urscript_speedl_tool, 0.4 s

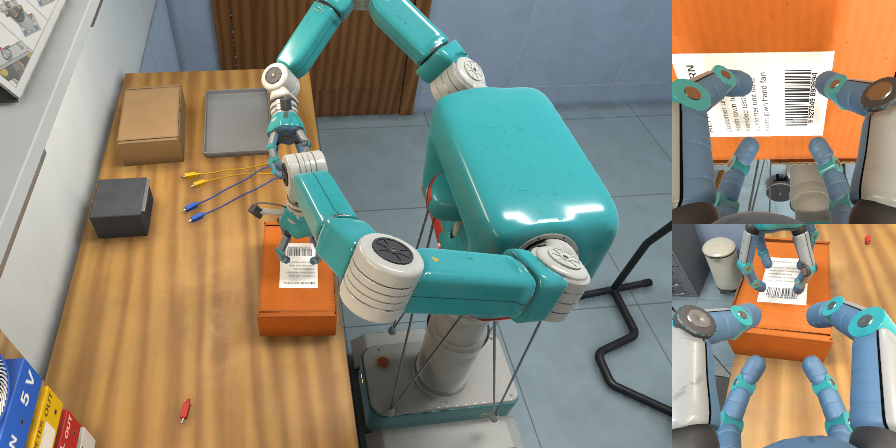R -72 789 850, 14 39 -91, -75 64 16, 46, tips 0 -30 123, 30 0 123, 0 29 123, -30 0 123. L -45 856 688, -5 100 1, -72 -4 69, 61, tips 0 37 123, 37 0 123, 0 -38 123, -37 0 123. Base. Camera 958, 2 75 66, 100 -3 0

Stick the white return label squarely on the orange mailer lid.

speedl(in_tool([0.000, 0.000, 0.000, 0.00, 0.00, 0.00]), a=5) # right
rq_move(162) # right
set_thumb([0.000, 0.000, 0.000]) # right
set_index([0.000, 0.000, 0.000]) # right
set_middle([0.000, 0.000, 0.000]) # right
set_ring([0.000, 0.000, 0.000]) # right
speedl(in_tool([-0.002, -0.001, 0.031, 0.00, 0.00, 0.00]), a=5) # left
rq_move(129) # left
set_thumb([0.000, 0.000, 0.000]) # left
set_index([0.000, 0.000, 0.000]) # left
set_middle([0.000, 0.000, 0.000]) # left
set_ring([0.000, 0.000, 0.000]) # left
set_base([0.000, 0.000, 0.000])
